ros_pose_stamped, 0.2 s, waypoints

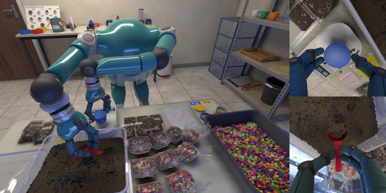R 666 -237 147, 13 25 -96, -80 60 5, 8, tips 0 -13 144, 12 13 147, -12 13 146. L 433 -211 103, 0 0 -100, 66 -75 0, 60, tips 0 39 146, 12 -38 147, -12 -38 147. Base. Camera 1019 -131 576, -80 19 -56, 24 97 -1
right_pose: {position: {x: 0.6663, y: -0.2371, z: 0.1466}, orientation: {x: -0.441, y: 0.886, z: 0.087, w: 0.114}}
right_gripper: {position: 0.0083}
right_thumb: {thumb_x: 0.0000, thumb_y: -0.0127, thumb_z: 0.1442}
right_index: {index_x: 0.0115, index_y: 0.0129, index_z: 0.1465}
right_middle: {middle_x: -0.0115, middle_y: 0.0126, middle_z: 0.1458}
left_pose: {position: {x: 0.4333, y: -0.2113, z: 0.1031}, orientation: {x: 0.935, y: 0.356, z: -0.001, w: 0.000}}
left_gripper: {position: 0.0600}
left_thumb: {thumb_x: 0.0000, thumb_y: 0.0390, thumb_z: 0.1459}
left_index: {index_x: 0.0115, index_y: -0.0378, index_z: 0.1468}
left_middle: {middle_x: -0.0115, middle_y: -0.0384, middle_z: 0.1469}
base: {forward: 0.0000, left: 0.0000, turn_left: 0.000}

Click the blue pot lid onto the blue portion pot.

right_gripper: {position: 0.0000}
right_thumb: {thumb_x: 0.0000, thumb_y: 0.0096, thumb_z: 0.1324}
right_index: {index_x: 0.0115, index_y: -0.0052, index_z: 0.1384}
right_middle: {middle_x: -0.0115, middle_y: -0.0081, middle_z: 0.1361}
left_gripper: {position: 0.0608}
left_thumb: {thumb_x: 0.0000, thumb_y: 0.0395, thumb_z: 0.1459}
left_middle: {middle_x: -0.0115, middle_y: -0.0383, middle_z: 0.1469}
base: {forward: -0.0001, left: 0.0000, turn_left: 0.000}
